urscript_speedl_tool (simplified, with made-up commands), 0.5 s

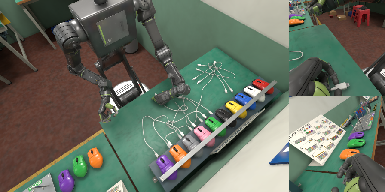R -214 750 266, 67 35 -65, -70 1 -72, 10, tips 17 29 107, 18 65 108, 6 43 74, -10 40 66, -22 39 59. L 38 857 463, -26 86 43, 86 0 52, 2, tips 19 -33 106, 20 -56 108, 6 -44 67, -10 -40 59, -21 -40 53. Base. Camera 855, -5 87 48, 100 5 0

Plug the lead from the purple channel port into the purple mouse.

right: speedl(in_tool([0.000, -0.001, 0.001, 0.00, 0.00, 0.00]), a=5)
right: rq_move(228)
right: set_thumb([0.000, 0.000, 0.000])
right: set_index([0.000, 0.000, 0.000])
right: set_middle([0.000, 0.000, 0.000])
right: set_ring([0.000, 0.000, 0.000])
right: set_little([0.000, 0.000, 0.000])
left: speedl(in_tool([0.013, 0.076, -0.080, 0.41, 0.01, -0.69]), a=5)
left: rq_move(255)
left: set_thumb([-0.001, 0.016, 0.008])
left: set_index([-0.002, -0.009, 0.007])
left: set_middle([0.000, -0.002, -0.005])
left: set_ring([-0.001, -0.002, -0.003])
left: set_little([-0.001, -0.003, -0.004])
set_base([0.000, 0.000, 0.000])
